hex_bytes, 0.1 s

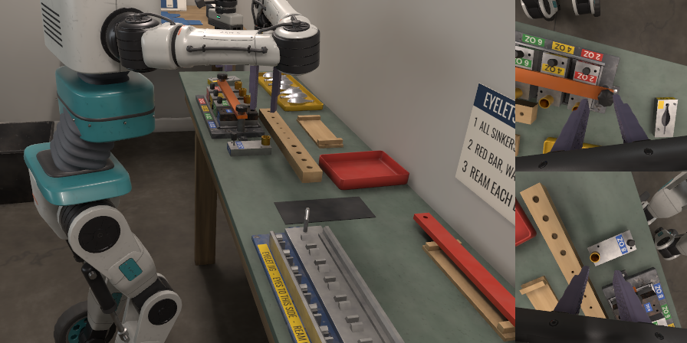R 41 446 1284, 0 100 0, -95 0 31, 42. L -81 446 1649, 0 100 0, -59 0 81, 42. Base. Camera 566, 3 44 90, 100 -6 0

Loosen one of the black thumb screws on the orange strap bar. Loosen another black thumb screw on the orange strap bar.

7C586C7D07FC801A3BAB2800800800800800800AB9800800800
